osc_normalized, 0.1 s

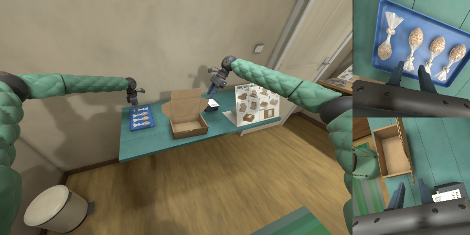R 885 -162 232, -13 39 -91, 95 30 -1, 31. L 879 383 77, -1 0 -100, -88 -47 1, 34. Base. Head 4 39. Camera 150 14 617, 77 6 -64, 8 -100 0

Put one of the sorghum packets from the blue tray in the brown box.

[0.000, 0.000, 0.000, 0.000, 0.000, 0.000, 0.44, 0.002, 0.003, -0.092, 0.000, 0.000, 0.000, 0.39, 0.000, 0.000, 0.000, 0.000, 0.000]
